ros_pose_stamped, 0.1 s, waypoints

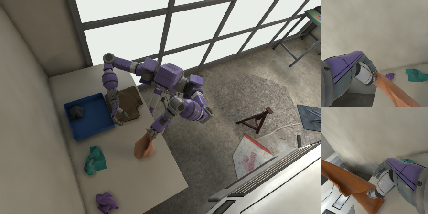R 490 -209 266, 27 94 -23, 96 -28 0, 47, tips 15 16 125, 21 77 125, 4 78 125, -13 78 122. L 596 5 502, 29 -19 -94, -89 30 -34, 0, tips 14 -43 122, 20 -56 125, 4 -56 124, -13 -52 122. Base. Camera 955 26 1469, -48 -2 -87, -31 94 15
right_pose: {position: {x: 0.4897, y: -0.2086, z: 0.2658}, orientation: {x: -0.626, y: -0.471, z: -0.496, w: 0.373}}
right_gripper: {position: 0.0465}
right_thumb: {thumb_x: 0.0154, thumb_y: 0.0159, thumb_z: 0.1246}
right_index: {index_x: 0.0211, index_y: 0.0772, index_z: 0.1253}
right_middle: {middle_x: 0.0039, middle_y: 0.0776, middle_z: 0.1254}
right_ring: {ring_x: -0.0129, ring_y: 0.0779, ring_z: 0.1220}
left_pose: {position: {x: 0.5962, y: 0.0051, z: 0.5023}, orientation: {x: -0.567, y: 0.804, z: -0.163, w: 0.067}}
left_gripper: {position: 0.0000}
left_thumb: {thumb_x: 0.0142, thumb_y: -0.0428, thumb_z: 0.1220}
left_index: {index_x: 0.0201, index_y: -0.0559, index_z: 0.1248}
left_middle: {middle_x: 0.0038, middle_y: -0.0555, middle_z: 0.1244}
left_ring: {ring_x: -0.0126, ring_y: -0.0517, ring_z: 0.1219}
base: {forward: 0.0000, left: 0.0000, turn_left: 0.000}

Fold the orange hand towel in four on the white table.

right_pose: {position: {x: 0.4866, y: -0.1876, z: 0.2753}, orientation: {x: -0.620, y: -0.468, z: -0.504, w: 0.378}}
right_gripper: {position: 0.0451}
right_thumb: {thumb_x: 0.0155, thumb_y: 0.0160, thumb_z: 0.1246}
right_index: {index_x: 0.0210, index_y: 0.0788, index_z: 0.1253}
right_middle: {middle_x: 0.0039, middle_y: 0.0766, middle_z: 0.1254}
right_ring: {ring_x: -0.0129, ring_y: 0.0782, ring_z: 0.1220}
left_pose: {position: {x: 0.5966, y: 0.0046, z: 0.5019}, orientation: {x: -0.565, y: 0.806, z: -0.164, w: 0.065}}
left_gripper: {position: 0.0002}
left_thumb: {thumb_x: 0.0176, thumb_y: -0.0607, thumb_z: 0.1140}
left_index: {index_x: 0.0201, index_y: -0.0424, index_z: 0.1192}
left_middle: {middle_x: 0.0043, middle_y: -0.0503, middle_z: 0.1219}
left_ring: {ring_x: -0.0126, ring_y: -0.0525, ring_z: 0.1219}
